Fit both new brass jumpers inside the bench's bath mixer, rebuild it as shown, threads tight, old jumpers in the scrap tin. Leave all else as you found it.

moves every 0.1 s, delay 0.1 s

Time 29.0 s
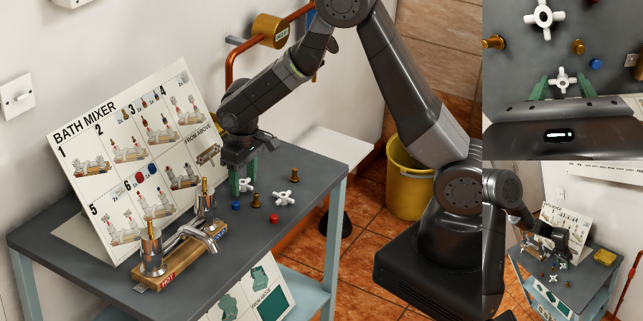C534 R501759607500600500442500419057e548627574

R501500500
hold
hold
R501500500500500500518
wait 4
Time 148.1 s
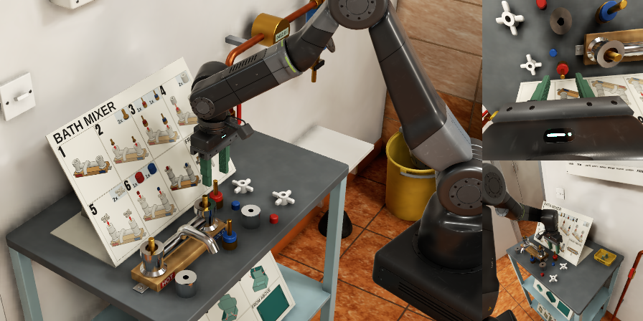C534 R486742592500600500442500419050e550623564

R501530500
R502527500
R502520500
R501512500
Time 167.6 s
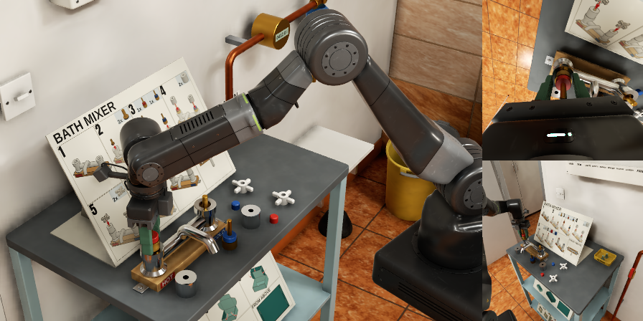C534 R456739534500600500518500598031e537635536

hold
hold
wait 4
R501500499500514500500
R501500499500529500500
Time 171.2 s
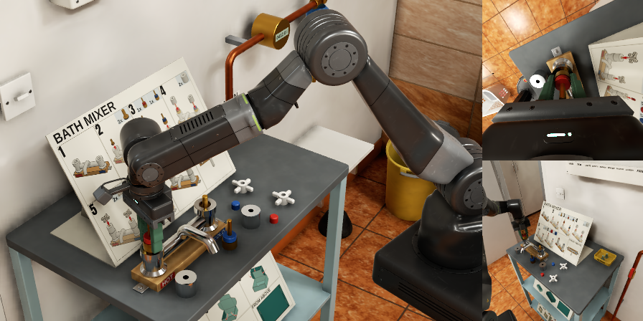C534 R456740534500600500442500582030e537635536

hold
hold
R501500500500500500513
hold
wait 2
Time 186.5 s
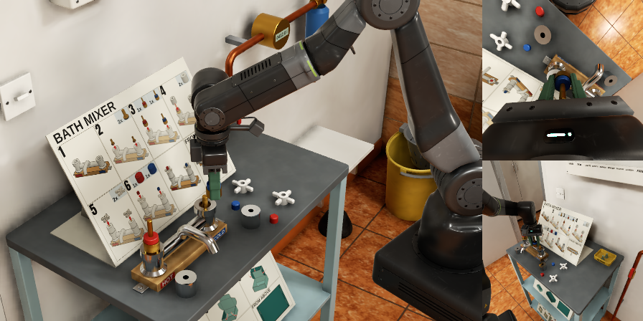C534 R485730564500600500513500401030e560617551

R494494506500482500500
R494496506500483500500
R495500506501483501500
R496505506501484501500
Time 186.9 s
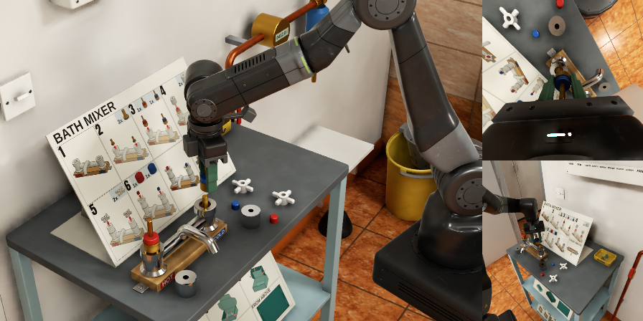C534 R482728567501600500539500408030e558618552

R498509503500491500500
R499510501500497500500
R501506500
R502502500
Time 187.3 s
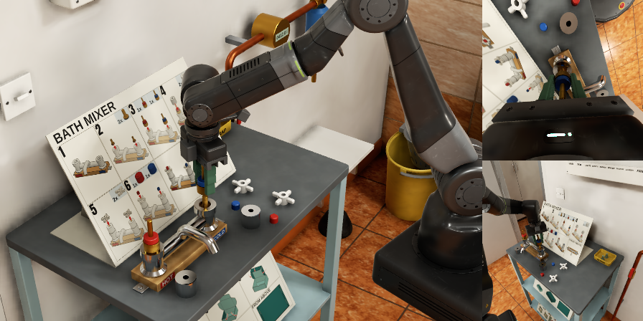C534 R481731569500600501553500415030e555620553

hold
hold
R501500500
R501501500
R501505500
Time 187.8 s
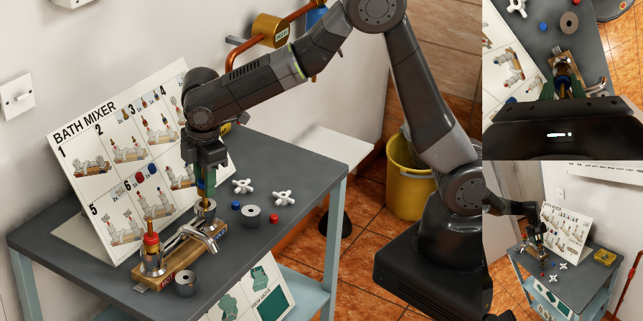C534 R481732569500600501553501415030e555620553

R502508500
R502512500
R501513500
R501510500
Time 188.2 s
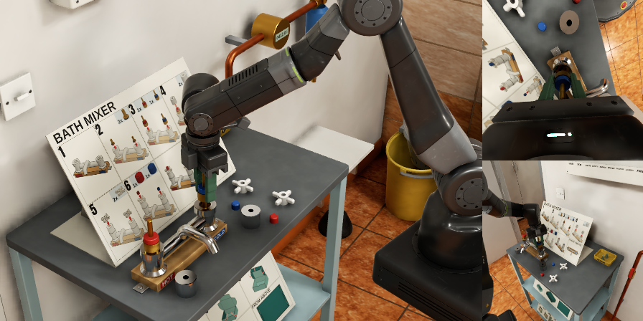C534 R481736568500600501553500415030e553621553

R501504500
hold
hold
R502500500500522500500
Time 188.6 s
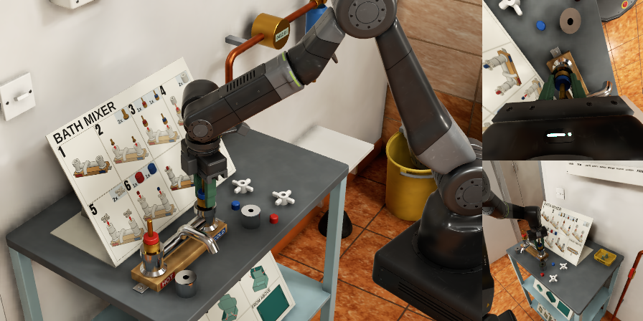C534 R481739569500600501553500415030e551622553

R502500500500545500500
R502501500500554500500
R502501500500555500500
R502501500500556500500
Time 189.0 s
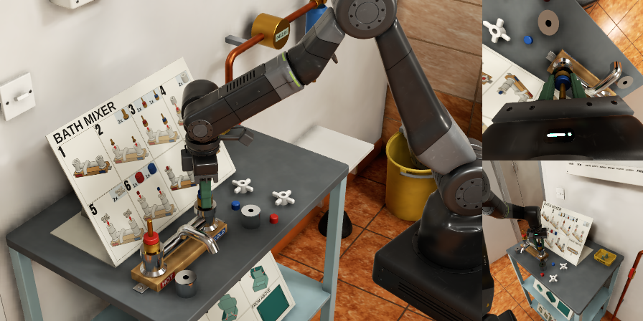C534 R481739569500600500502500400030e551622553

R502501500500556500500
R502501500500555500500
R502501500500555500500
R502501500500556500500
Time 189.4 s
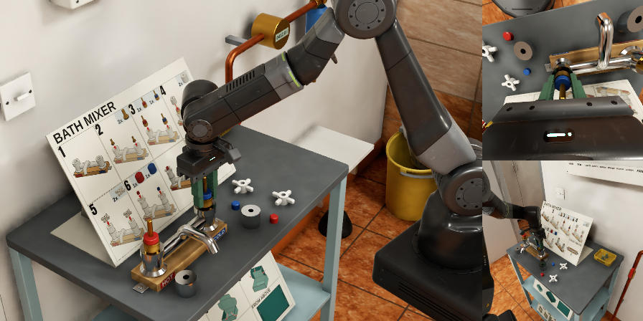C534 R481739568500600500428500431030e551622553

R502501500500556500500
R502501501500556500500
R502501501500556500500
R503501501500556500500
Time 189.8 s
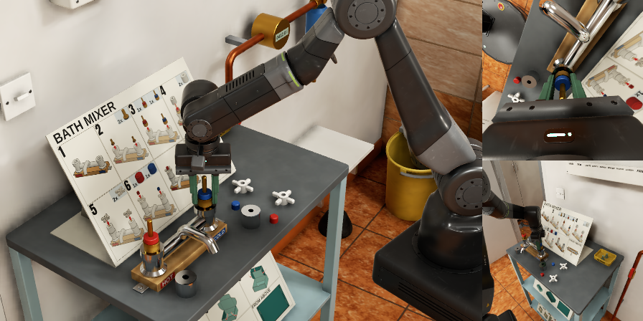C534 R481739568500600500400500508030e551622553

R503501501500556500500
R503501500500555500500
R503501500500550500500
R503501500500531500500
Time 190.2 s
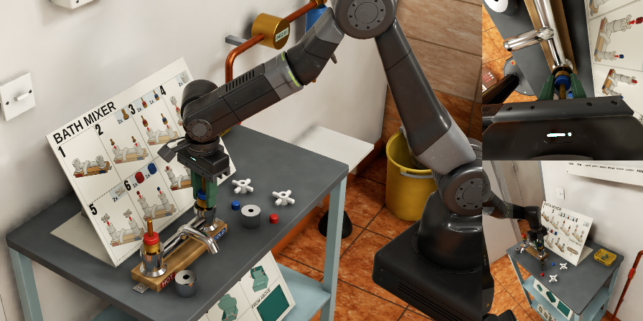C534 R480739568500600500439500579030e551622553

R503501500500512500500
hold
hold
R503501500500500500513
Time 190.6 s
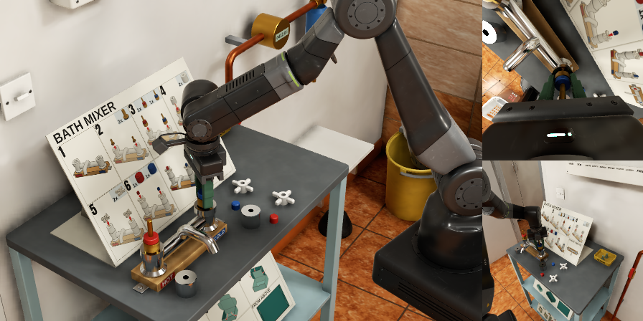C534 R480739568500600500463500593030e551622553

hold
hold
hold
R501499500500498500500
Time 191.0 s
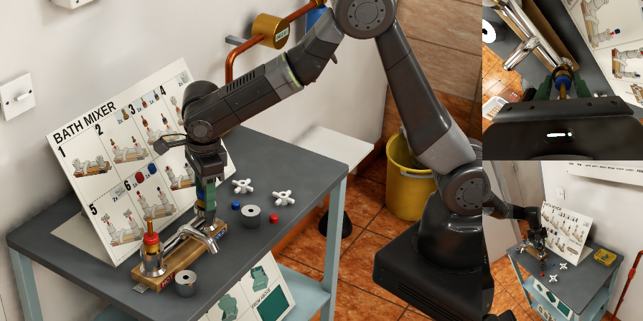C534 R481740568500600500463500593043e551622553

R501499500500487500500
R501499500500473500500
R501499500500459500500
R501499500500450501500
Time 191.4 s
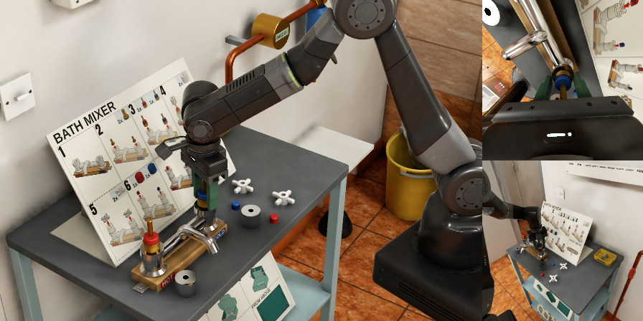C534 R481740568500600500438500578043e551622553

R502499500500446501500
R502499501500445500500
R501499500500445500500
R501499500500445500500
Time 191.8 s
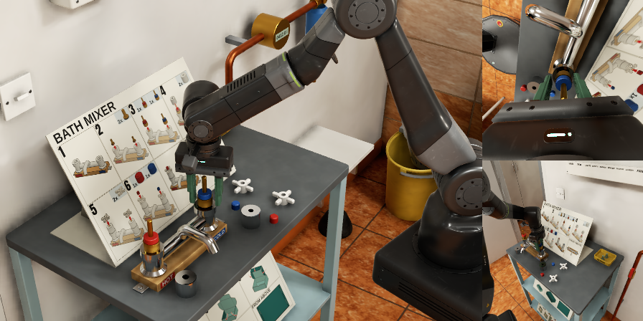C534 R481740569500600500400500508043e551622553

R501499500500445500500
R501499500500445500500
R501499500500445500500
R501499500500445500500
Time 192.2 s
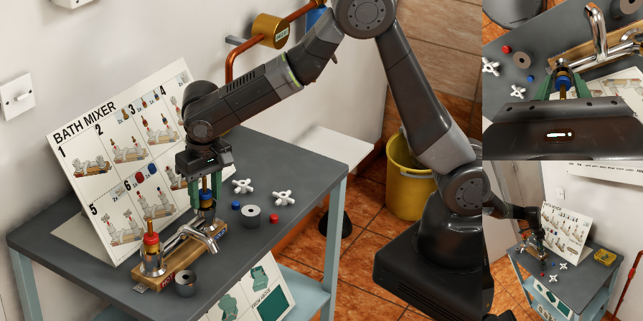C534 R481740568500600500427500432043e551622553

R501499500500445500500
R502499501500445500500
R502499501500445500500
R501499500500446500500
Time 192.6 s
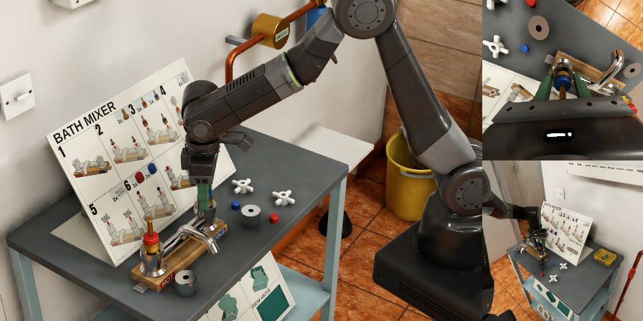C534 R481739569500600500502500400043e551622553

R501499500500446500500
R501499500500445501500
R501499500500445501500
R501499500500445500500
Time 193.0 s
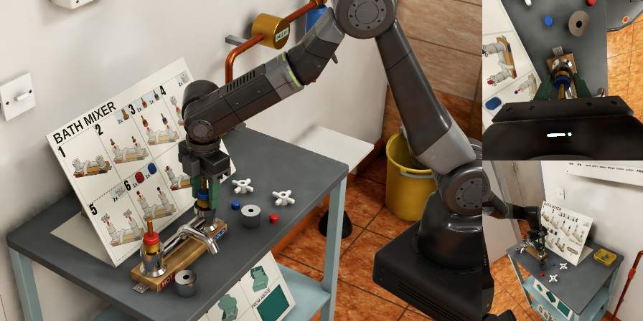C534 R481739569500600500575500434043e551622553

R501499500500445500500
R501499500500445500500
R502499500500445501500
R501499500500445501500
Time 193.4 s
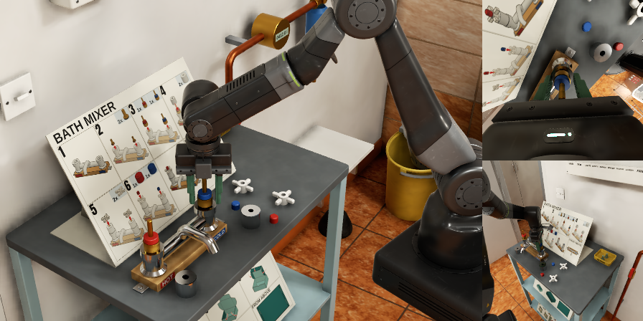C534 R481739568500600500599500512043e551622553

R501499500500445500500
R501500500500447500500
R501500500500455500500
R502499501500466500500
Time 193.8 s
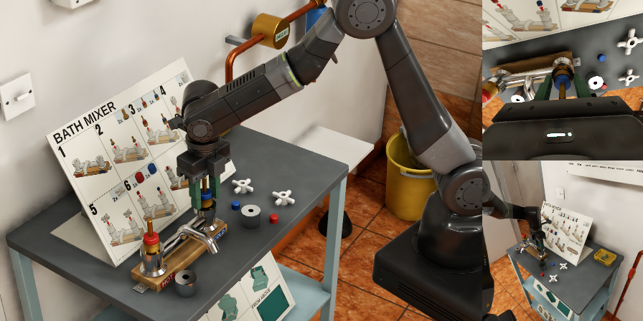C534 R481739568500600500560500580043e551622553

R501499500500481501500
R501499500
R501499500500499500500
R502499500500500500460
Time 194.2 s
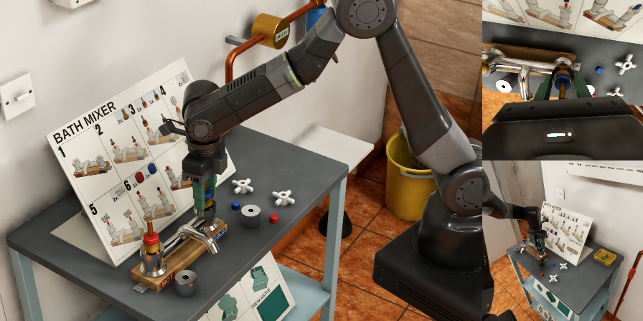C534 R481739568500600500539500592043e551622553

R501499500500500500460
R501499500500500500460
hold
R501499500500500500463
hold
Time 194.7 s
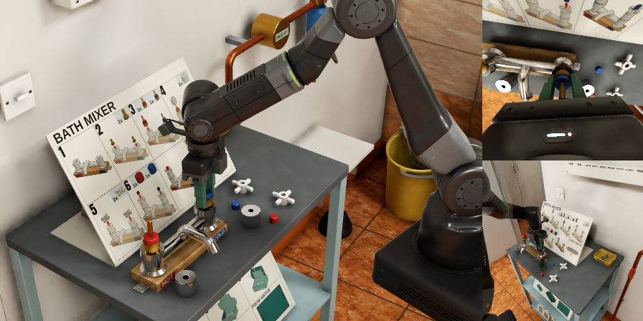C534 R481739568500600500539500592030e551622553

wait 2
R501499500500514500500
R501499500500529500500
R501499500500542500500
R502499501500551500500
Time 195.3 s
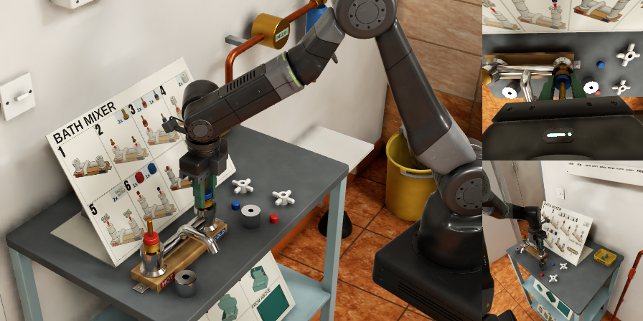C534 R481739568500600500558500582030e551622553

R502499501500554500500
R502499501500555500500
R502499501500555500500
R502499501500555500500
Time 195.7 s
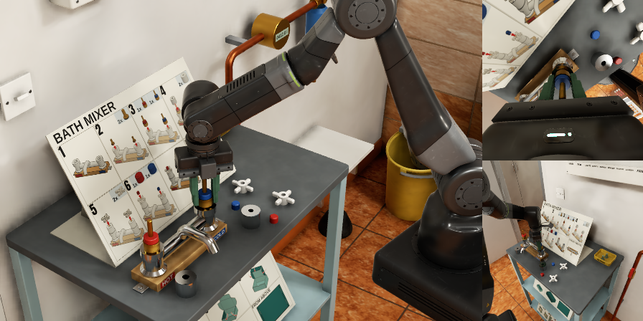C534 R481739568500600500599500516030e551622553

R502499501500555500500
R503499501500555500500
R503499501500555500500
R503499501500555500500
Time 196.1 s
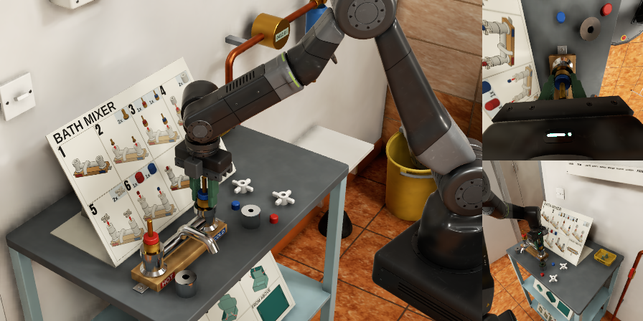C534 R480739568500600500578500437030e551622553

R503499501500555500500
R503499500500555500500
R504499500500555500500
R504499500500555500500
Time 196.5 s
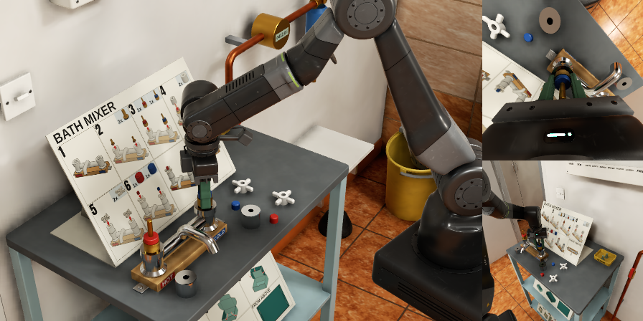C534 R480739569500600500506500400030e551622553

R504499500500555500500
R504499500500555500500
R504499499500555500500
R503499499500555500500
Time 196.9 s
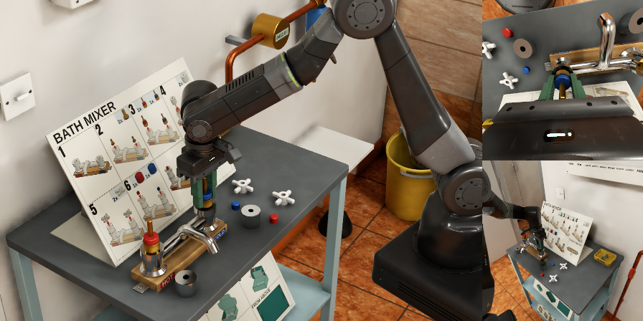C534 R480739569500600500430500429030e551622553

R503499499500555500500
R503499499500555500500
R503499499500555500500
R503499499500555500500
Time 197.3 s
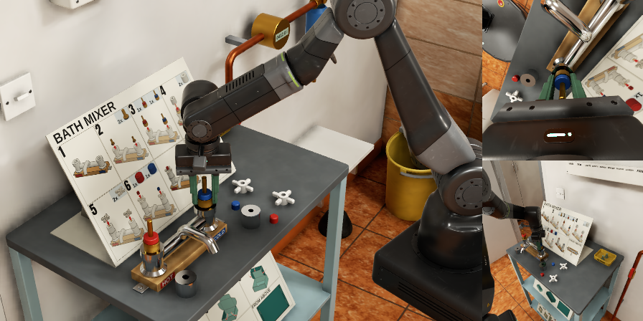C534 R481740569500600500400500504030e551622553

R502499499500555500500
R502499499500554500500
R502499499500546500500
R502499499500535500500
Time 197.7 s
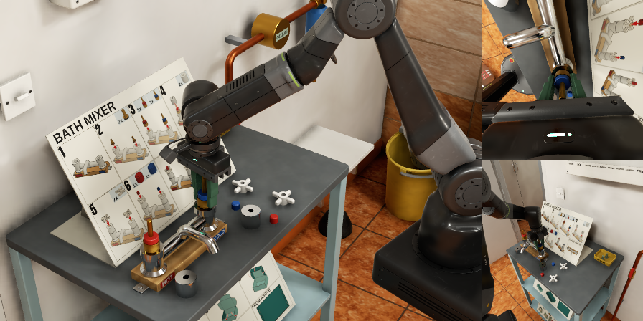C534 R481740569500600500436500576030e551622553

R502499499500519500500
R501499499500506500500
hold
hold
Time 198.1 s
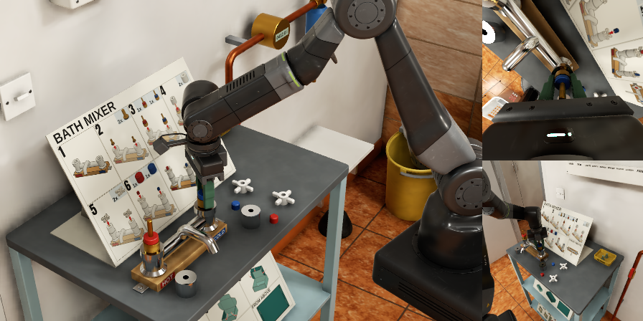C534 R481740569500600500464500593030e551622553

R501499499500500500513
hold
hold
hold
hold
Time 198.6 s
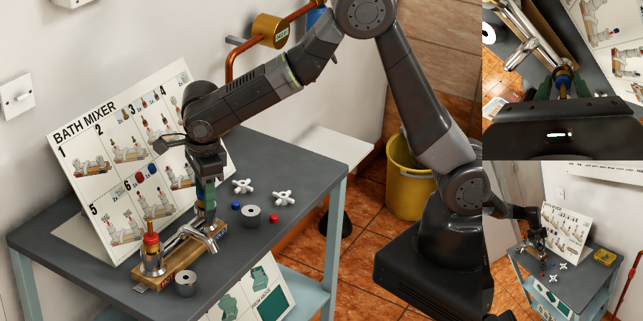C534 R481740568500600500464500593043e551622553

hold
R502500501500492501500
R502500501500480501500
R502499500500466500500
R501499500500454500500
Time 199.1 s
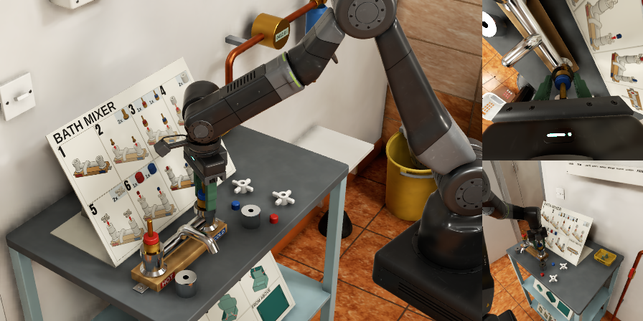C534 R481740569500600500451500587043e551622553

R501499500500447500500
R501499500500445500500
R501499500500445500500
R501499500500445500500
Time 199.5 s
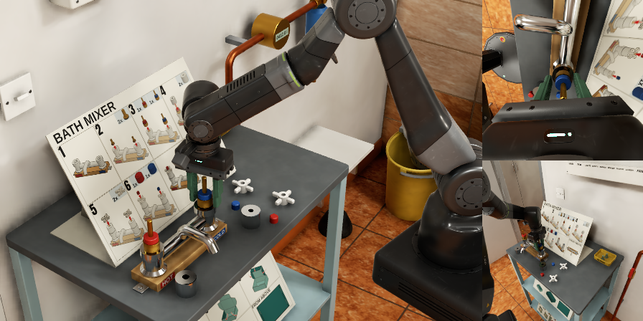C534 R481740569500600500405500530043e551622553

R501499500500445500500
R501499500500445500500
R502499500500445500500
R502499500500445500500
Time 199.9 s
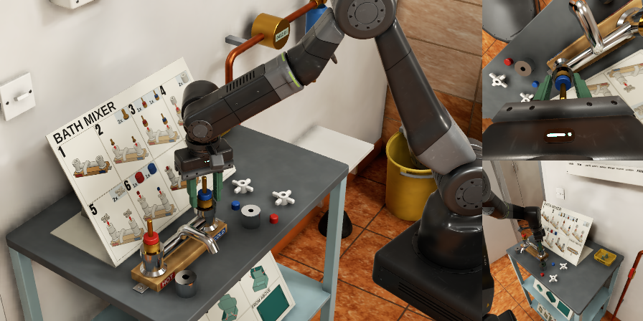C534 R481740568500600500414500449043e551622553

R501499500500446500500
R501500500500446500500
R501500500500445500500
R501499500500445500500
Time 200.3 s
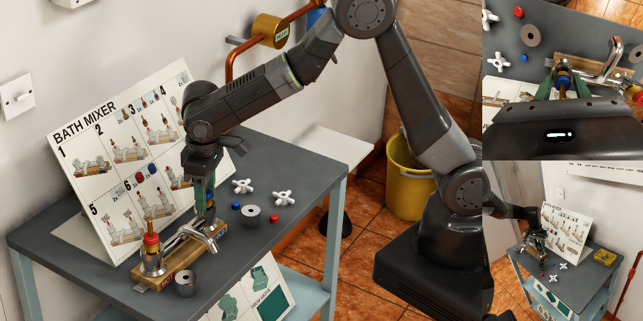C534 R481740568500600500479500402043e551622553

R501499500500445500500
R501499500500445501500
R501499501500445501500
R502499501500445500500
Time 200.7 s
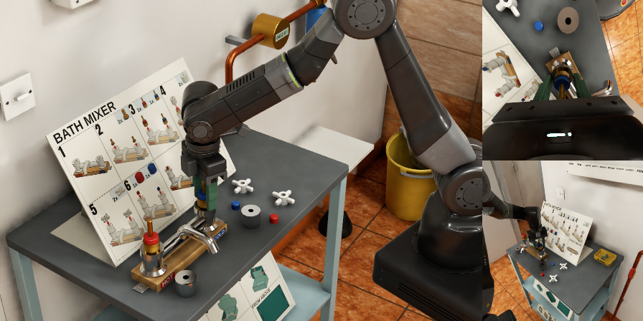C534 R481740568500600500559500419043e551622553

R502499500500445500500
R501499500500445500500
R501499500500445500500
R501500500500445500500
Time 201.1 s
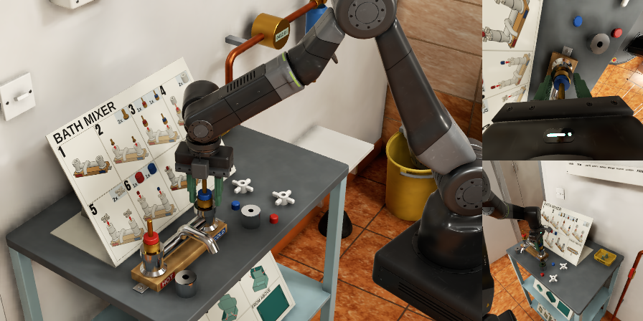C534 R481740569500600500599500490043e551622553

R501499500500445501500
R501499500500445501500
R501499500500451500500
R501500500500460500500
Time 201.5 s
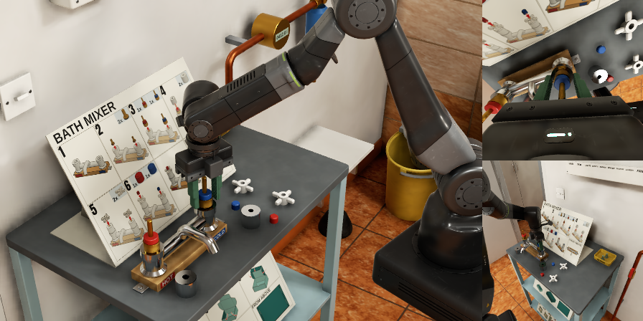C534 R481740568500600500574500567043e551622553

R501499500500473500500
R502499500500488500500
hold
R501499500
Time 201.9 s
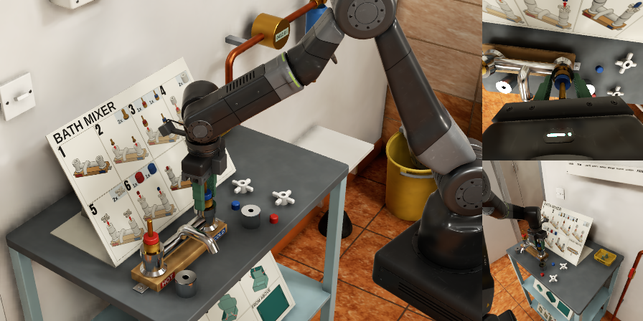C534 R481740568500600500540500592043e551622553

R501499500500501501460
R501499500500500501460
R501499500500500500460
R501499500500500500463
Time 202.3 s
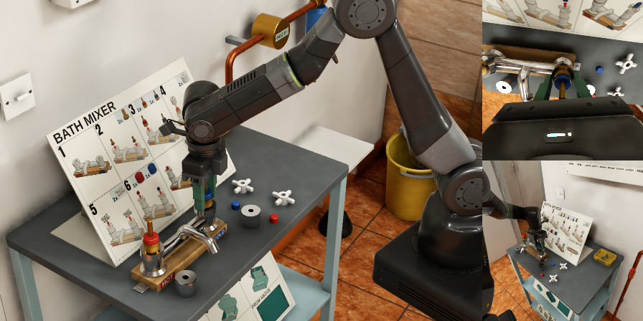C534 R481740568499600500540500592037e551622553

hold
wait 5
R501499500500514500500
R501499500500528500500
R501499501500541500500
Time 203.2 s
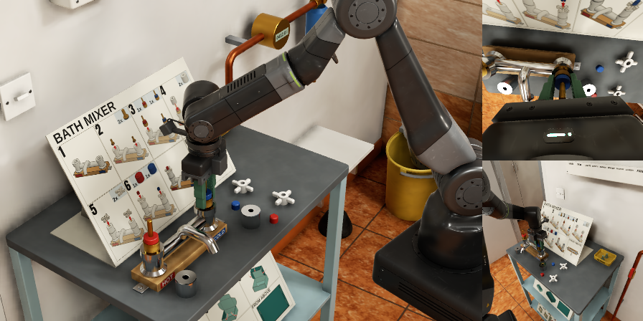C534 R481740568500600500548500588030e551622553

R501499501500550500500
R502499501500554500500
R502500501500555500500
R502500501500555500500
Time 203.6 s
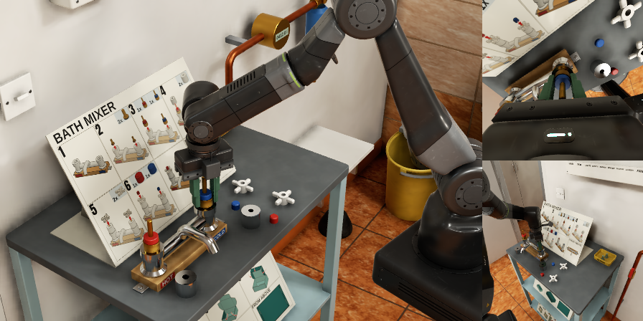C534 R481740568500600500593500536030e551622553

R502500501500555500500
R502500501500555500500
R503500501500555500500
R503500501500555500500
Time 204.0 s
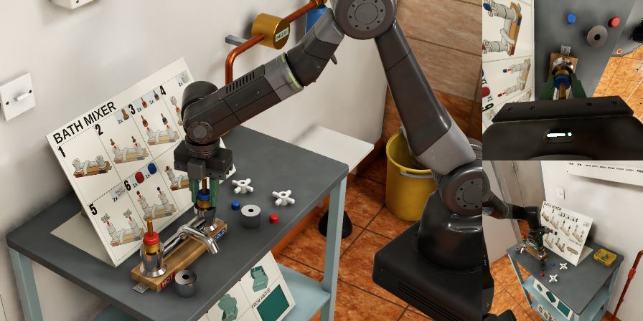C534 R480740568500600501589500455030e551622553

R503500501500555500500
R503500501500555500500
R504500500500555500500
R504500500500555500500
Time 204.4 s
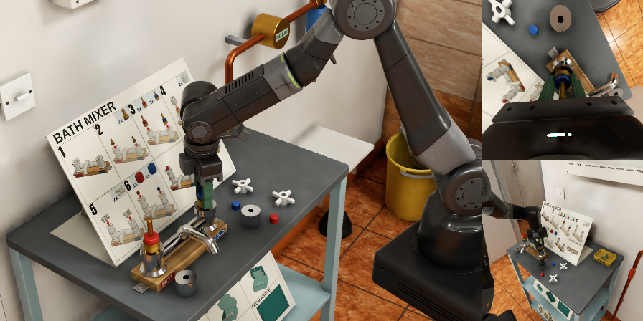C534 R480740568500600500526500404030e551623553

R504500500500555500500
R504500500500556500500
R504500500500556500500
R504500499500555500500
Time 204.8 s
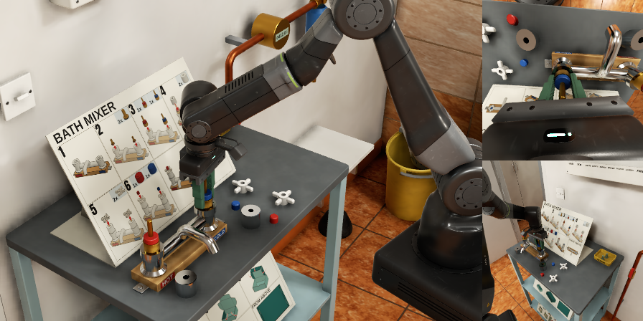C534 R480740569500600500446500416030e551623553

R503500499500555500500
R503500499500555500500
R503500499500555500500
R503500499500555500500
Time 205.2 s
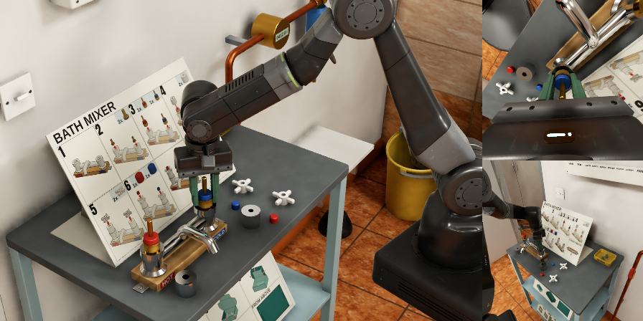C534 R480740569500600500401500484030e551623553

R503500499500555500500
R502500499500555500500
R502500499500553500500
R502500499500545500500
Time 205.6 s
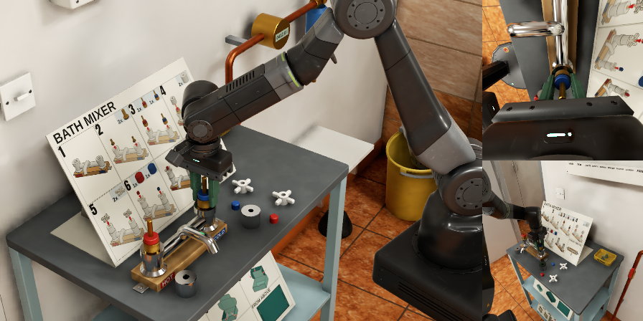C534 R481740569500600500422500563030e551622553

R502500499500534500500
R501500499500519500500
hold
hold
